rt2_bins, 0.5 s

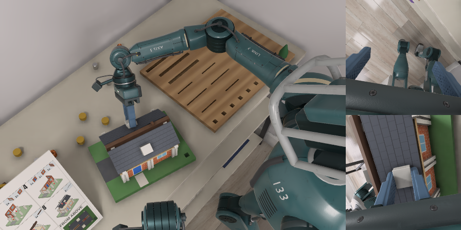R 535 -193 139, -21 56 -80, 53 -62 -58, 27. L 349 187 261, 0 0 -100, 0 -100 0, 110. Base. Camera 295 368 1114, 10 -53 -84, -98 -18 0

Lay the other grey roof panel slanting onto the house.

0 128 128 128 128 128 127 160 128 128 128 128 128 128 0 128 128 128
